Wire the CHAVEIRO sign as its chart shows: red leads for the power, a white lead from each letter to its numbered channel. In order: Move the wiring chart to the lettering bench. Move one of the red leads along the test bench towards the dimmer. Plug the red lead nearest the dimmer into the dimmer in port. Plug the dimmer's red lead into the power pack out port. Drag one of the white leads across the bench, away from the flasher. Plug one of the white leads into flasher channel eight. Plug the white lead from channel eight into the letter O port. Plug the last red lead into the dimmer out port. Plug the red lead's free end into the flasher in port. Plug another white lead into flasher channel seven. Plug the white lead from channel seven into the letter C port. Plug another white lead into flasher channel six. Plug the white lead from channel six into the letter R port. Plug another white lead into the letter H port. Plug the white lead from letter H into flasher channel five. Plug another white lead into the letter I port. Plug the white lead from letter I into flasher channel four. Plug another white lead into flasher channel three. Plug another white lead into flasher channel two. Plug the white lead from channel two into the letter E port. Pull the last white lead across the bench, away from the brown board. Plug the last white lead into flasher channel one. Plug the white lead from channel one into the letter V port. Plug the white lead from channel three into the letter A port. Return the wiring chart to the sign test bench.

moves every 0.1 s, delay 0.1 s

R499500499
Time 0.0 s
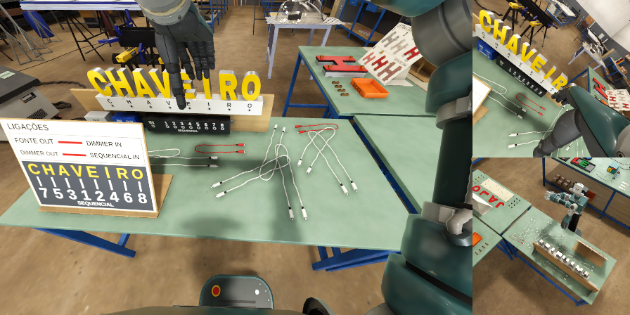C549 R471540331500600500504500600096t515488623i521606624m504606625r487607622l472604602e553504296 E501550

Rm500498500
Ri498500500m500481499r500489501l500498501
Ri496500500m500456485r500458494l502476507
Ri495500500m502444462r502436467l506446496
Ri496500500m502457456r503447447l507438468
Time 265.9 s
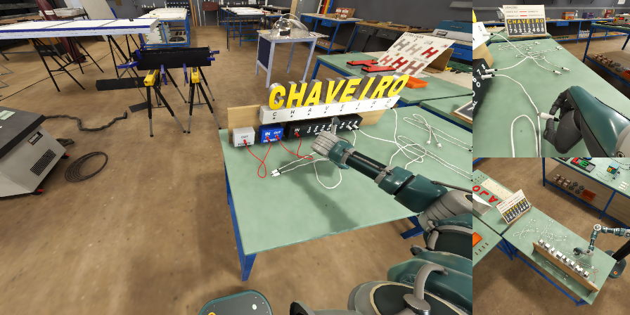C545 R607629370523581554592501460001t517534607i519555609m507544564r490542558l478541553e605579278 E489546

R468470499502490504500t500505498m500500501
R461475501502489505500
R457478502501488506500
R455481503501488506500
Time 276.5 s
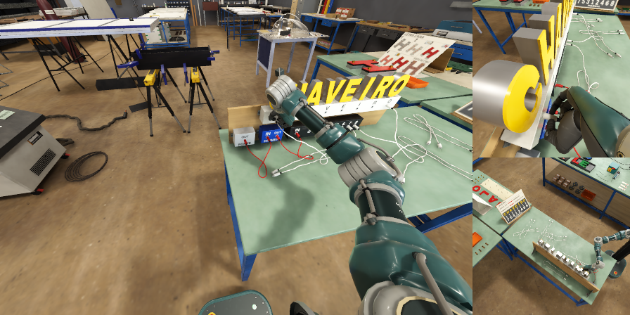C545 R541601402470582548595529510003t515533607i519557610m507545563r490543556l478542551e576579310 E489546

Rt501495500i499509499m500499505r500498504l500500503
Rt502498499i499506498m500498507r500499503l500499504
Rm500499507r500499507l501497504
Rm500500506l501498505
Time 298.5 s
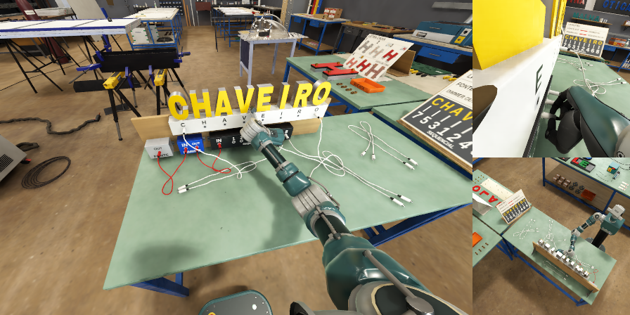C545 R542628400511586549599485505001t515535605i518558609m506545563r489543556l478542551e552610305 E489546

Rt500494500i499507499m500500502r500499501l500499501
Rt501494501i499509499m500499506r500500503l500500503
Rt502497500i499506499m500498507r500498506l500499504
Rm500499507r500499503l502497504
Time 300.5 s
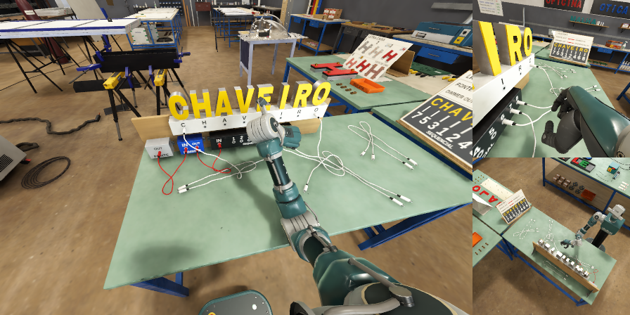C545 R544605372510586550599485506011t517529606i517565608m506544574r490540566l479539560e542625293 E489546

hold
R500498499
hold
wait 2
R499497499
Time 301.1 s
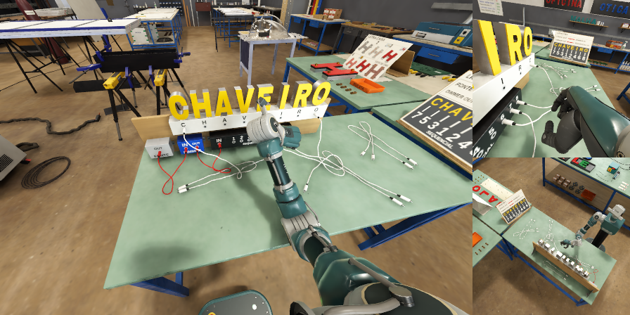C545 R544605372510586550599485506011t517529606i517565608m506544574r490540566l479539560e543624293 E489546

R499491499e499492500
R499483499e499483499
R499477498e500477500
R499473498e500476503
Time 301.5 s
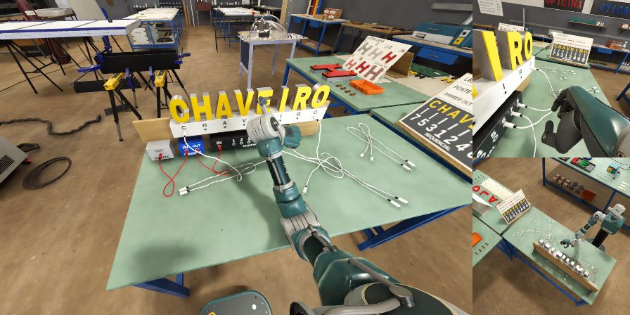C545 R544605372510586550599485506011t517529606i517565608m506544574r490540566l479539560e542626293 E489546

R499473499e499477503
R499477499e499478501
R499479499e500479500
R499479499e501479500
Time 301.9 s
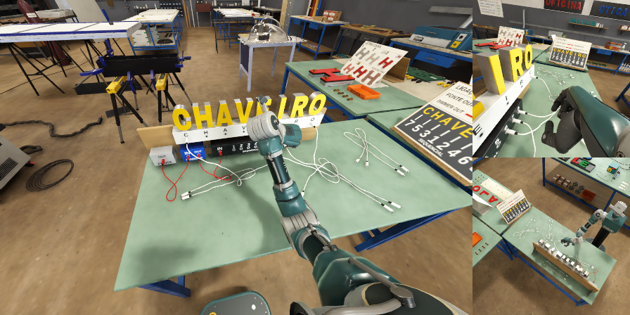C545 R544603372510586550599485506011t517529606i517565608m506544574r490540566l479539560e542625294 E489546

R499480499e501479500
R499480499e500480499
R499478499e500479500
R499478498e500479500
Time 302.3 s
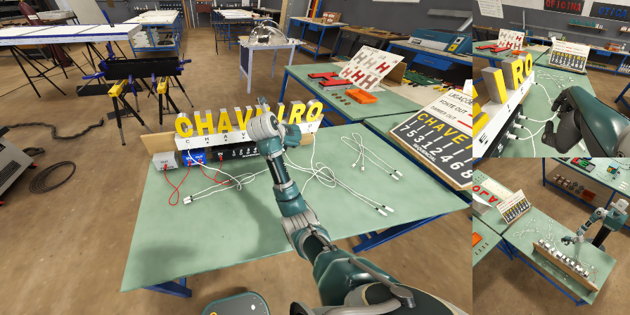C545 R544604372510586550599485506011t517529606i517565608m506544574r490540566l479539560e542625294 E489546

R499482498e501481498
R500489499e501486496
hold
R499499499
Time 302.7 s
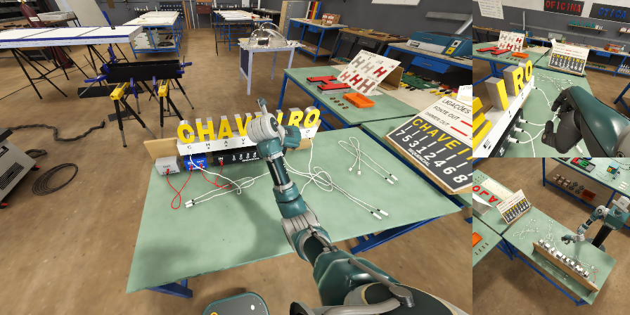C545 R544605372510586550599485506011t517529606i517565608m506544574r490540566l479539560e543625293 E489546

hold
hold
hold
B500498500
B499489500
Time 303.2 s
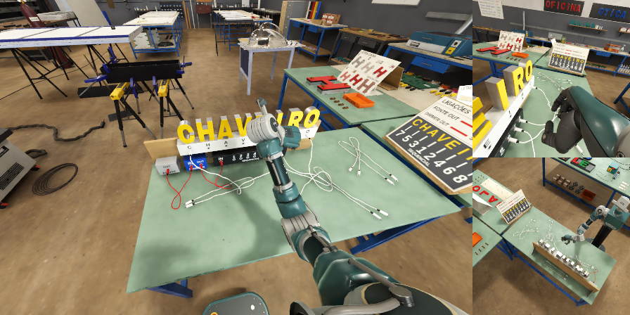C545 R544605372510586550599485506011t517529606i517565608m506544574r490540566l479539560e542624293 E489546

B499477500
B498469500
B498468500
B499476500
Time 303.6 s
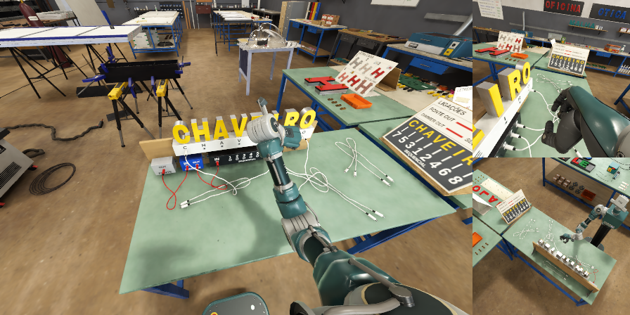C545 R545605372510586550599485506011t517529606i517565608m506544574r490540566l479539560e543624293 E489546

B500489500
hold
hold
R499499498
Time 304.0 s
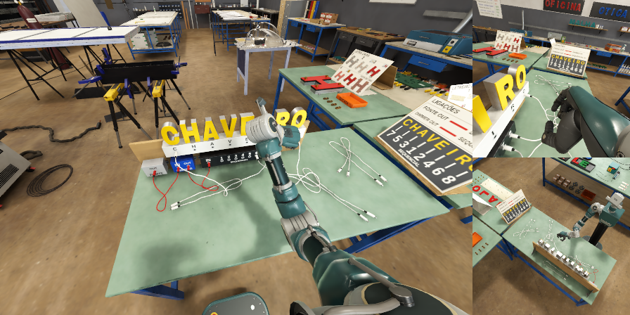C545 R543605372510586550599485506011t517529606i517565608m506544574r490540566l479539560e541624293 E489546

hold
hold
hold
hold
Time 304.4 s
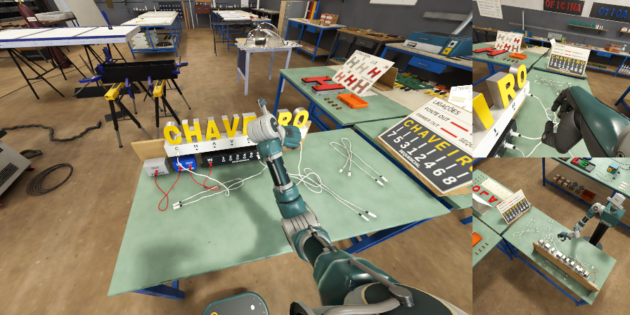C545 R544605372510586550599485506011t517529606i517565608m506544574r490540566l479539560e542625292 E489546

hold
R499500499
R500503500498498500500
R499509501493495499500
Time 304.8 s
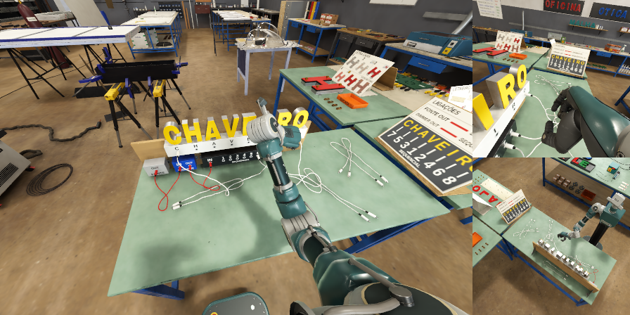C545 R544605372510586550599485506011t517529606i517565608m506544574r490540566l479539560e542625292 E489546

R499516501489491498500
R499523502485487498500
R499529501481484498500
R499535500477480499500
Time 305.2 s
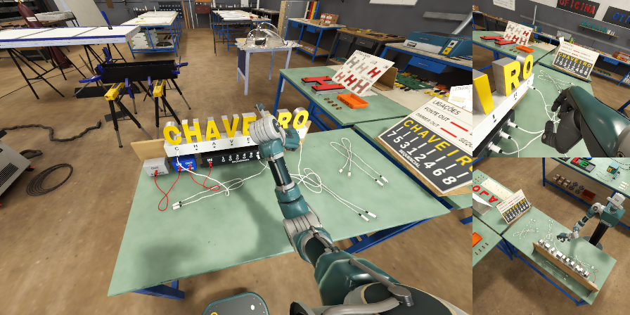C545 R544612373506593537597486521011t517529606i517565608m506544574r490540566l479539560e544625292 E489546

R500540498474476500500
R501543494473473501500
R502544490472471503500e518499496
R502544487472468505500e520498496
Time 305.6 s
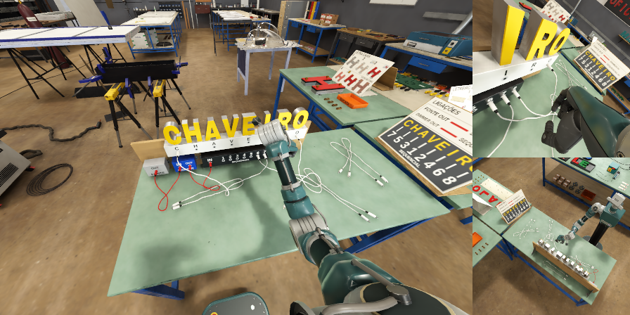C545 R544630371498600500583501555011t517529606i517565608m506544574r490540566l479539560e549625290 E489546

R504543483472465508500
R505540479474464512500
R506536477477464515500
R506532477480464518500
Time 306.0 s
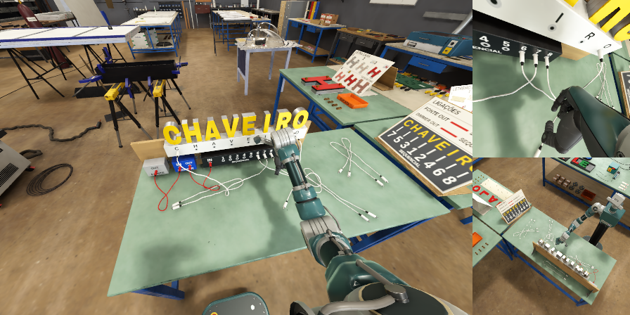C545 R545648362497591458544539581011t517529606i517565608m506544574r490540566l479539560e556624288 E489546

R507527476484465522500e520495495
R508521477488466525500e522495494
R509516479493469526500e520495494
R508512481497473527500e517495494
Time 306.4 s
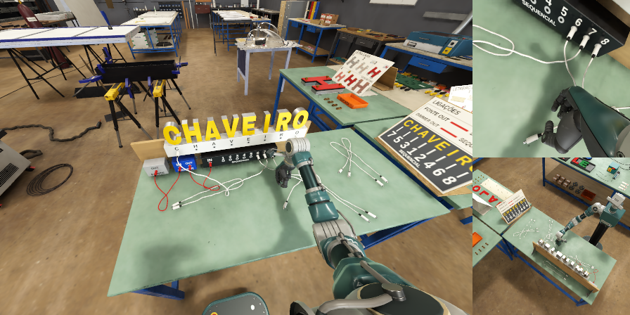C545 R548660352498577436484563576011t517529606i517565608m506544574r490540566l479539560e564623285 E489546

R508508484501476527500e516495494
R509505487505480526500e515495495
R508502490507483525500e514495496
R508499493508487523500e512495497
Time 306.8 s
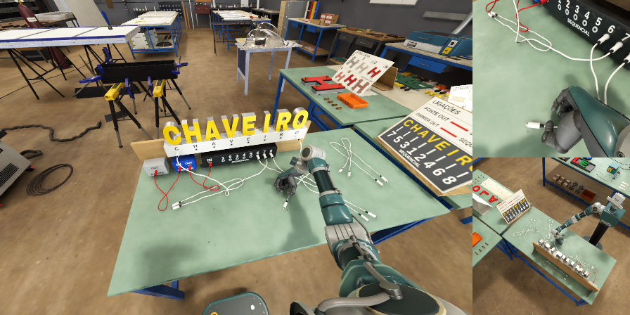C545 R552665345492575435435546561011t517529606i517565608m506544574r490540566l479539560e571621282 E489546

R508498495509490520500e511495497
R507497496509492517500e509495497
R506497498509495514500e507496498
R504497499507497511500e505497499
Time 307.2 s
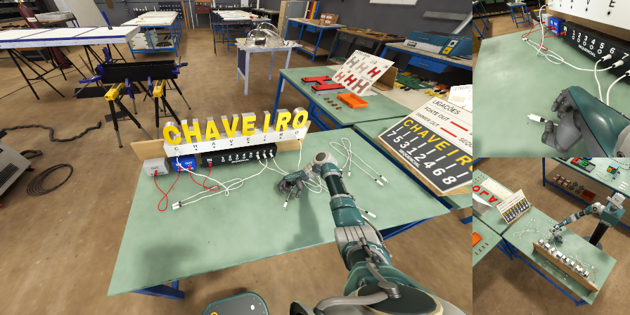C545 R554664343478579443416515553011t517529606i517565608m506544574r490540566l479539560e576620280 E489546

R503497499505498507500e504497500
R502498499503499504500
hold
hold
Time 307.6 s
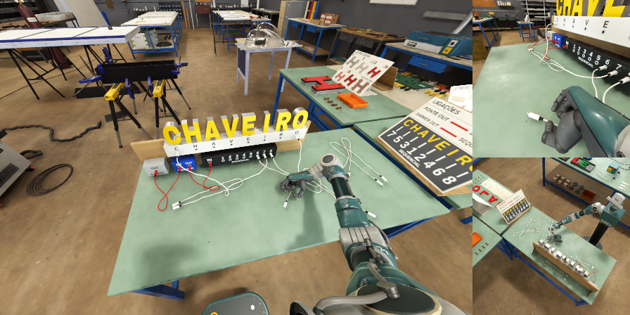C545 R556664343470581449414500551011t517529606i517565608m506544574r490540566l479539560e578619279 E489546

hold
hold
R494500492
R489501486
R488503483500502500500
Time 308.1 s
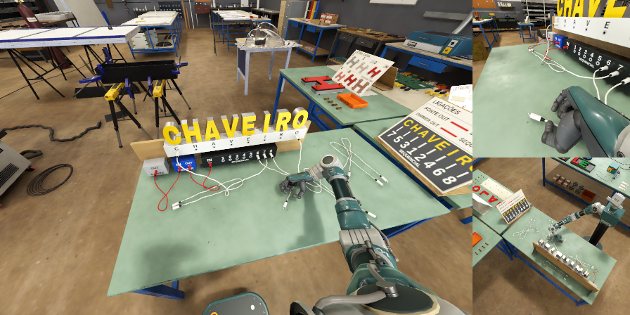C545 R554664341470581449414500551011t517529606i517565608m506544574r490540566l479539560e578620277 E489546

R489506484500503500500
R491512488500503500500
R494514493500503500500
R497514496
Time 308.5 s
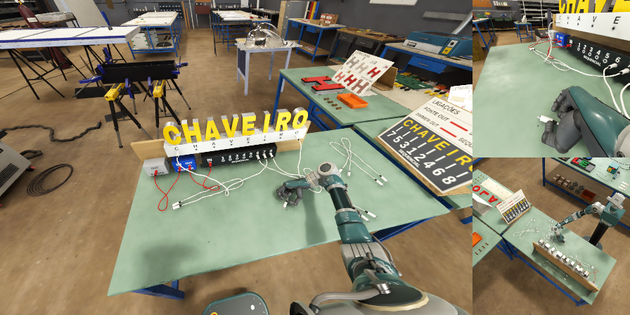C545 R550668337468581450416500554011t517529606i517565608m506544574r490540566l479539560e577624270 E489546

R498512498
R499507498
hold
hold
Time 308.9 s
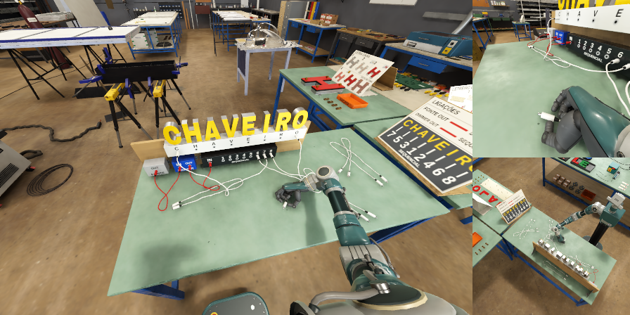C545 R550671336468581451416500555011t517529606i517565608m506544574r490540566l479539560e576625269 E489546

hold
Rt500505500i501495500
hold
Ri501495500
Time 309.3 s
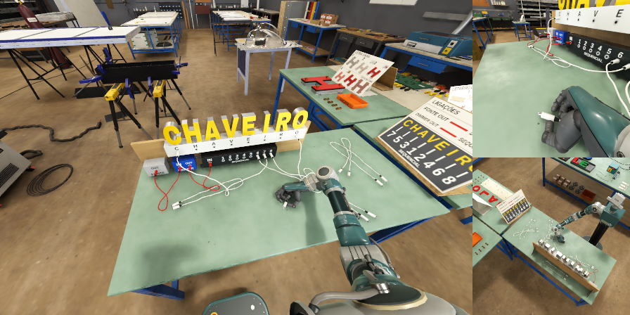C545 R550671336468581452416500555008t517531606i518563608m506544574r490540566l479539560e576625269 E489546

Ri500495500
Rt500501500i500495500
Rt500501500i500495500
Rt500499499i500498499
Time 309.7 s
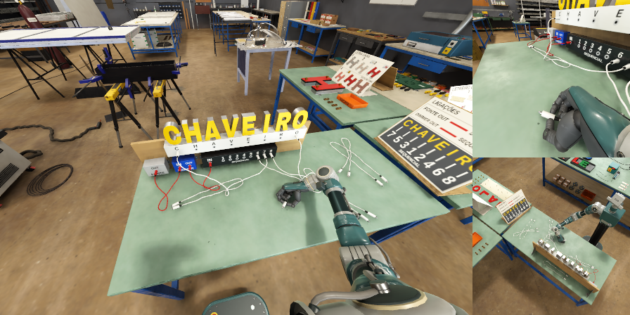C545 R550671336468581452416500555002t517534606i518558608m506544574r490540566l479539560e576625269 E489546

Rt500504498i501495497m500500499r500500498l500501499
Rt501507497i502493496m500500497r500500497l500500497
Rt501508497i502492496
Rm500500497r500500497l501500497
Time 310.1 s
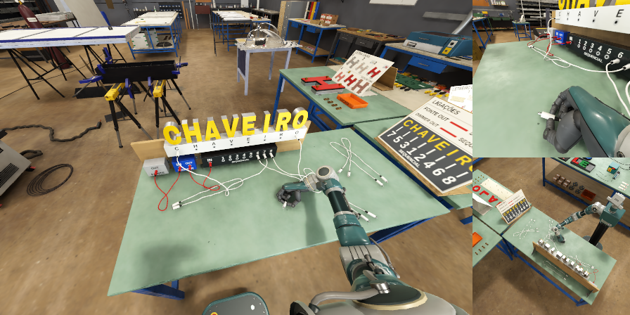C545 R550672336468581452416500555001t517534606i519556607m507544572r490540564l479539558e576625269 E489546

R499501498t501508497m500500497r500500497
R499499498m500500497l501501498
R499495498m500500497r500500497l500500498
R500490498
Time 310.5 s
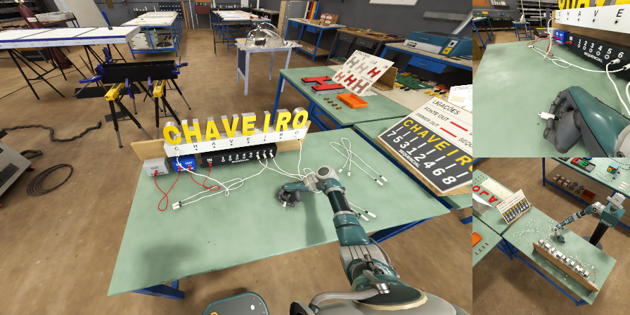C545 R550671336468581451416500555000t517535606i520556608m507544568r490540561l479540555e576625269 E489546

R500485498t501505497i500494497m500500497r500501497l500500498
R499479498t500503498i499496498m500500497l500501498
R499474499
R499479499m500501499r500502499l500501499
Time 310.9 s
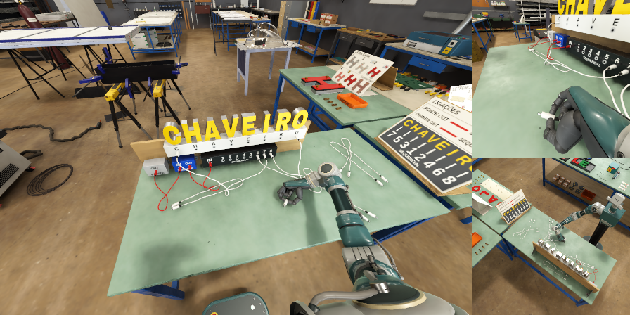C545 R550664336468581451416500555000t517535606i519556608m507544565r490541558l479540553e578624268 E489546

R499490499i501496498l500501500
hold
R499499499
hold
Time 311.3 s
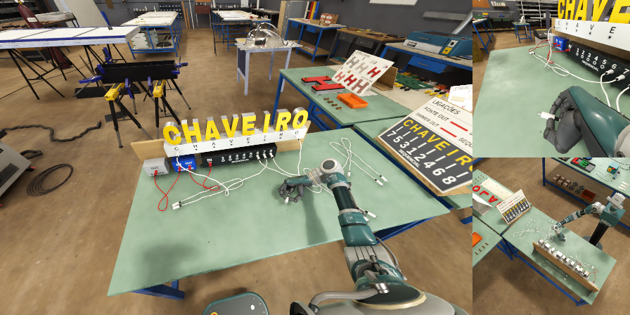C545 R550660336468581451416500555001t517535606i519556608m507545564r490542558l478541552e579624268 E489546

hold
R500492500500505500500
R500485502500511499500
R501484504499514499500
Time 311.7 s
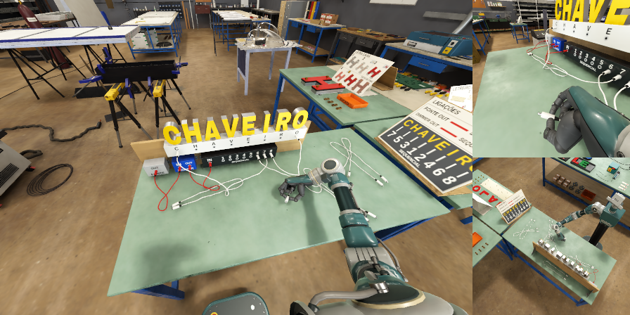C545 R550658336466581452419501559001t517535606i519556608m507545564r490542558l478541552e579624267 E489546

R501487505498516499500
R501489507499517499500
R501490507499518499500
R501490508498518499500
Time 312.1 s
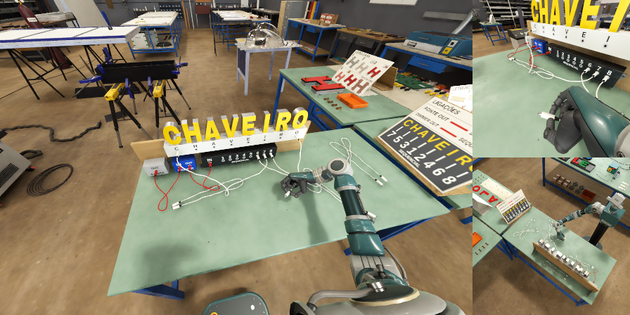C545 R550653340457581460436503577001t517535606i519556608m507545564r490542558l478541552e580625263 E489546

R501490508498518499500
R501490508499517499500
R502491508499517499500
R502492509498518499500
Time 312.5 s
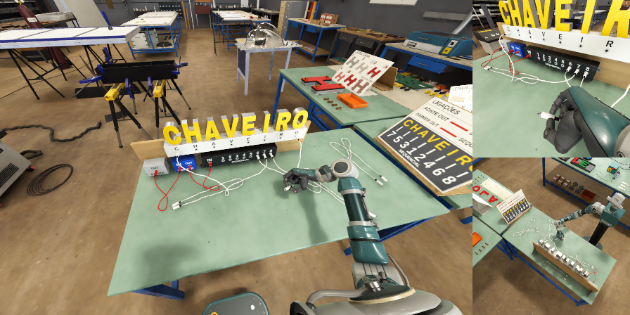C545 R551649344449581471459507591001t517535606i519556608m507545564r490542558l478541552e579627259 E489546

R501492509498518499500
R501492510498518499500
R501492510498518500500
R501493510498518500500
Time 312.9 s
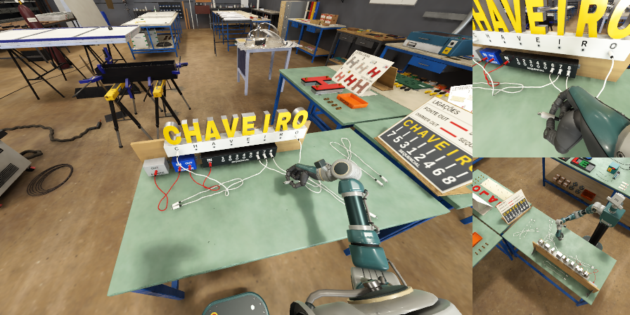C545 R552646349443580482485511598001t517535606i519556608m507545564r490542558l478541552e578628256 E489546

R501493510498517500500
R501493510498517500500
R501493510498518500500
R500493510498518500500
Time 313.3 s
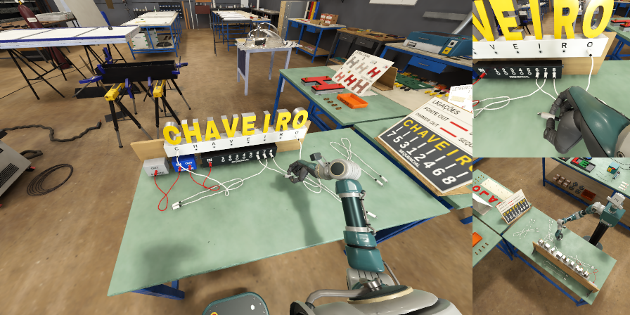C545 R553643355440580495511514598001t517535606i519556608m507545564r490542558l478541552e576630256 E489546

R500493511498518500500e487506505
R501493512499518500500
R500493512498518501500
R500494511498517501500t500503499i501495497m500500501
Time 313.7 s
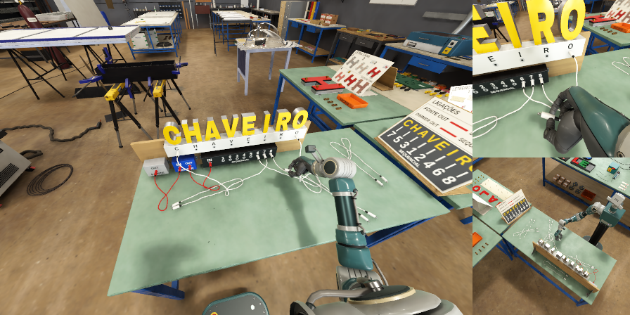C545 R554641361440580510537517591001t517535606i519556608m507545564r490542558l478541552e571632258 E489546

R500494512498517501500
R501494512498518501500
R500494513499518501500
R500494513499518501500
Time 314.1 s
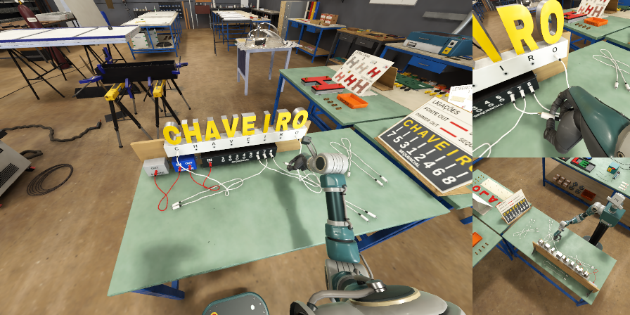C545 R555638367443579523559521578001t517534606i519556608m507545565r490542558l478541552e565634262 E489546

R500494514498518501500
R500494514498518501500
R499495514499518502500
R500495515499518502500
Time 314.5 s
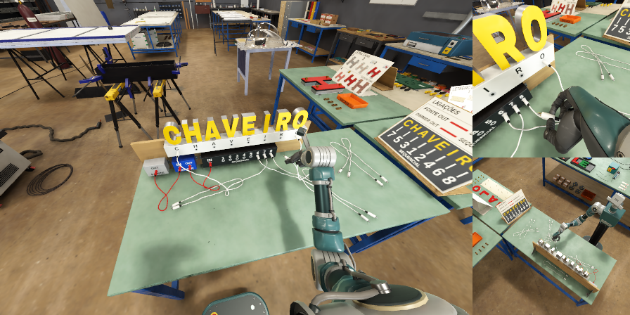C545 R556636374449579535577524559001t517534606i519556608m507545565r490542558l478541552e558634269 E489546

R500495516499517502500
R499495517499517501500
R499496517499518501500
R498496518499517502500
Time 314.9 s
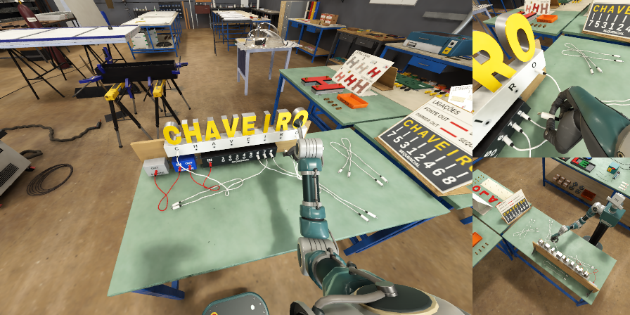C545 R556634382458578546589527536001t517534606i519556608m507545565r490542558l478541552e551633277 E489546

R497496519500515502500
R497497521500511501500
R497497521500507501500
R497498513500504500500
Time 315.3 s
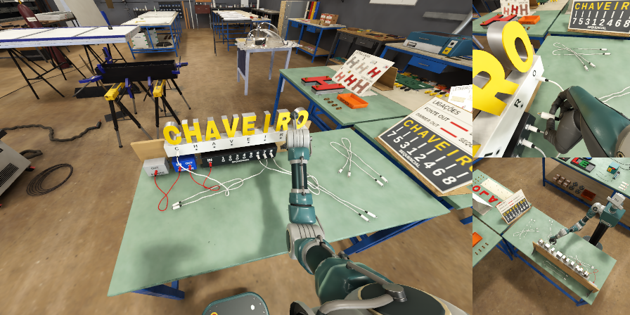C545 R556633391466577553594529518001t517534606i519556608m507545565r490542558l478541552e544629286 E489546

hold
hold
hold
R500499499
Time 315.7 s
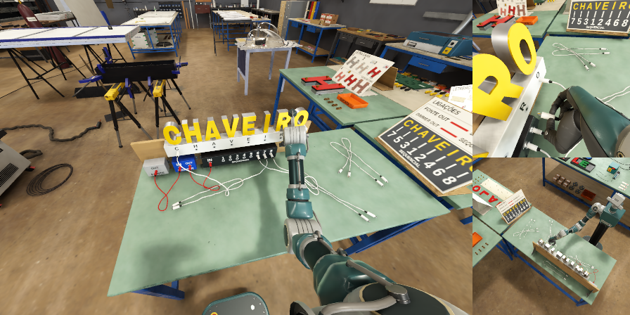C545 R556633394467578554594529516001t517534606i519556608m507545565r490542558l478541552e543627289 E489546

R500499501499500500500
R499499506497501500500e503492511
R498500510495502499500
R498499512494502499500
